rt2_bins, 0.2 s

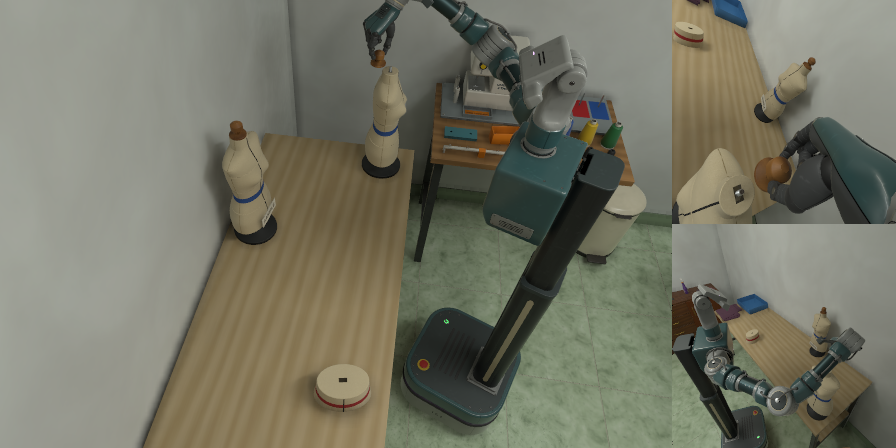R 594 -234 1267, 0 3 -100, 36 93 3, 16, tips 15 24 124, 15 66 125, 6 45 63, -10 43 55, -22 42 50. Base. Camera -2 988 2113, 33 -54 -78, -85 -52 0

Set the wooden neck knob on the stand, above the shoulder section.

0 127 110 133 128 128 128 252 128 128 128 128 128 128 128 128 128 128 128 128 128 128 128 128 128 128
